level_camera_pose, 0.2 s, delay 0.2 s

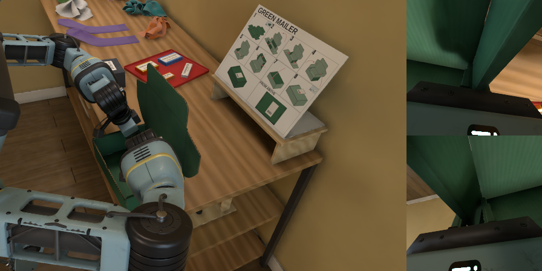R -8 710 590, 32 92 22, -51 -3 86, 30. L -138 726 792, 32 93 21, -54 -1 84, 9. Base. Camera 747, 8 65 76, 99 -12 0
R498678397532592522449497586030 L466681448532593521446499584009 B500500500

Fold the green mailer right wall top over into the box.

R499680396532593520449499586017 L466683448532592521447499585000
